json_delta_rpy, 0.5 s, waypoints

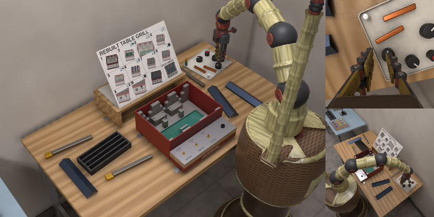R 635 -382 99, 0 -1 -100, 94 -33 0, 27. Base. Camera -365 1195 1503, 48 -53 -70, -74 -67 0

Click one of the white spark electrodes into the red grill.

{"arm": {"position": {"x": -2.2, "y": 4.3, "z": 3.6}, "rotation": {"roll": -0.2, "pitch": -0.1, "yaw": 0.0}}, "base": {"forward": 6.3, "left": -12.3, "turn_left": 0.0}}
